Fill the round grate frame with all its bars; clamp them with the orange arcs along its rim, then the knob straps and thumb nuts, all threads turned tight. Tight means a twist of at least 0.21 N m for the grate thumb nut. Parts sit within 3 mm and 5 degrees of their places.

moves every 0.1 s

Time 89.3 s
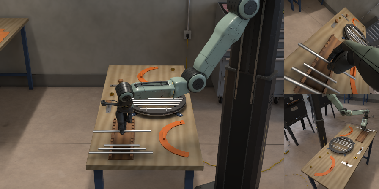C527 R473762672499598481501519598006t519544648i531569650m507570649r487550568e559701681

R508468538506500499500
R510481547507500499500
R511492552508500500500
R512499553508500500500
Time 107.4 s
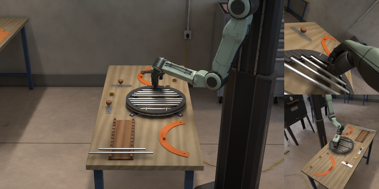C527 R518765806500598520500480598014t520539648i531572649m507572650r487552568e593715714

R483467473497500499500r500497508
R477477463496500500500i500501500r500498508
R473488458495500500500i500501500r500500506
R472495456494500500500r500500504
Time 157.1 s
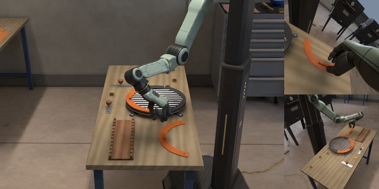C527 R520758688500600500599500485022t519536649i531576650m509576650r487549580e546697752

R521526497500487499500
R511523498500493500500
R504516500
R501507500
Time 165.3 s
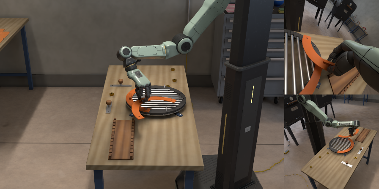C527 R499754737500600500569500427017t515536649i530570650m508574652r487552567e555694786

hold
hold
R500498500
hold
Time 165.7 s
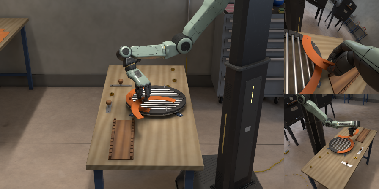C527 R499754738500600500568500427017t515536649i530570650m508574652r487552567e555694786

hold
hold
R503497503499503500500
R507497506499507500500
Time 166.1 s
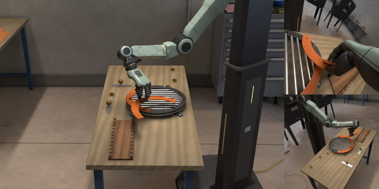C527 R500753738500600500566500425017t515536649i530570650m508574652r487552567e556695787

R513498509499511500500
R517497511499515500500
R519497512499517499500
R518498513499518499500
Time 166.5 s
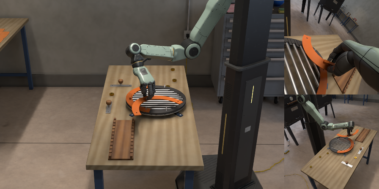C527 R507753743500600499547499412017t515536649i530570650m508574652r487552567e568704793

R517499513499519500500
R516498512498519500500
R516498511498518500500
R516498511499518500500
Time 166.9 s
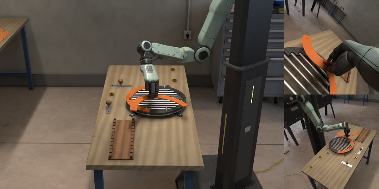C527 R514753748498600498520498402017t515536649i530570650m508574652r487552567e583712800

R516499511499518500500
R515499510499518500500
R515498510499518500500
R515498510499518500500
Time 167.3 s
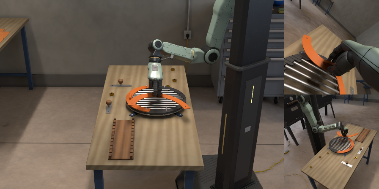C527 R520753753497600498492497400017t515536649i530570650m508574652r487552567e598717804

R515499510498518500500
R515499510498518500500
R515498510499518501500
R514498510499518501500
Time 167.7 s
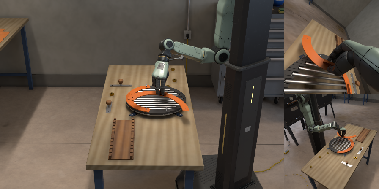C527 R527753757496600497464496407017t515536649i530570650m508574652r487552567e614718808

R514498510499518500500
R515498510499519500500
R515499509499519501500
R515499509499518501500
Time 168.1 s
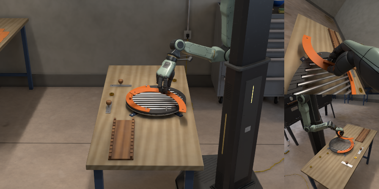C527 R533753761495600497439495421017t515536649i530570650m508574652r487552567e629718812

R515498510499518501500
R514498510498518501500
R514499510498518501500
R515499510499518501500
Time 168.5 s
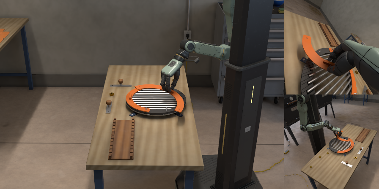C527 R538753765494600497422493438017t515536649i530570650m508574652r487552567e642715818

R516499511499518501500
R516499511499518501500
R516500511499519500500
R517502511499519500500
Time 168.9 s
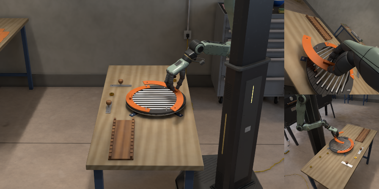C527 R546754770493600498406492466017t515536649i530570650m508574652r487552567e651711827

R517503511499518501500
R516503510499517501500
R515505510500516501500
R514508510500514500500
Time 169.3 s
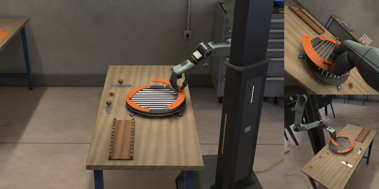C527 R553756775491600500401491490017t515536649i530570650m508574652r487552567e652708838

R511510508499511500500
R508511506500508501500
R505508503500505501500
R503506502500503500500
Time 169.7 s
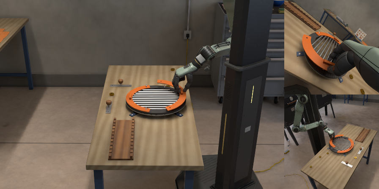C527 R556761777491600500400491502016t515536649i530569649m508573651r487552567e651706844

R502502501
R501499500500500501500
hold
hold
hold
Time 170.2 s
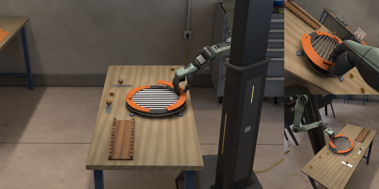C527 R557762777491600500400491502016t515536649i530569649m508573651r487552567e650706845

hold
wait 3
R501499500500502502500
R501499500500505504500
R502500500500507506500
